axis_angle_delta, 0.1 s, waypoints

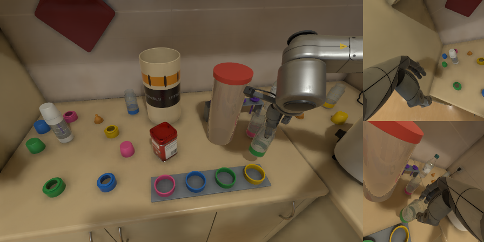R 477 -329 170, 0 0 -100, 73 -68 1, 34, tips 14 24 134, 26 75 136, 7 74 135, -11 46 60. L 350 362 402, -1 0 -100, -71 -71 1, 59, tips 12 -13 134, 26 -89 135, 6 -89 135, -11 -43 71. Base. Head -8 42. Camera 136 -12 546, 73 -10 -67, -14 -99 0

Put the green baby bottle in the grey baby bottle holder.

right position: -3.9 8.6 0.0; rotation: 0.12 0.00 0.99 4.0; gripper: 2.0; thumb: 0.1 2.0 -0.5; index: -0.2 -1.1 -0.3; middle: 0.0 -0.8 -0.3; ring: 0.0 -0.1 0.1
left position: 0.0 0.0 0.0; gripper: 6.0; thumb: -0.1 0.0 0.0; middle: 0.0 0.0 0.0
base: 0.1 0.0 0.0
head: 0.1 -0.1
